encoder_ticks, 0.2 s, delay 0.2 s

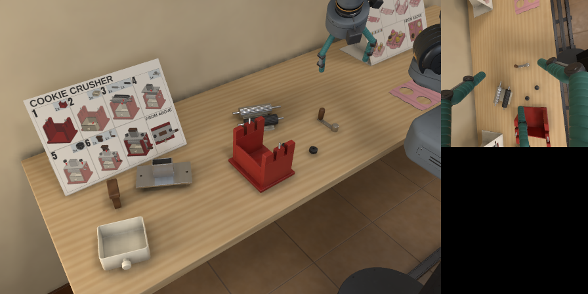R joints -10 -35 0 131 -51 69 -78, 459 82 327, 27 -38 -89, -83 -56 -1, 128. Torso joints 930. Base. Camera -186 920 872, 62 -41 -67, -55 -83 -1
1932,1648,2047,3537,1463,2835,1162,128,930,0,0,2048

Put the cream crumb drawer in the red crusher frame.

1923,1649,2031,3531,1460,2855,1186,86,930,0,0,2048
